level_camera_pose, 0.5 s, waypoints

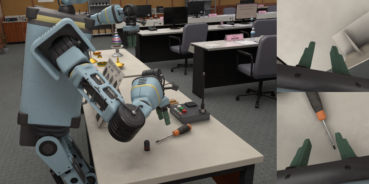R 94 514 1101, 24 97 10, 40 0 -92, 52. L -49 277 1692, 1 100 0, -57 1 -82, 34. Base. Camera 608, -1 33 94, 100 4 0
R523629525524597510540500408052 L488569673501600500443501418034 B500500500

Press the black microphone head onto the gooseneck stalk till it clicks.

R504629502500600501568501427052
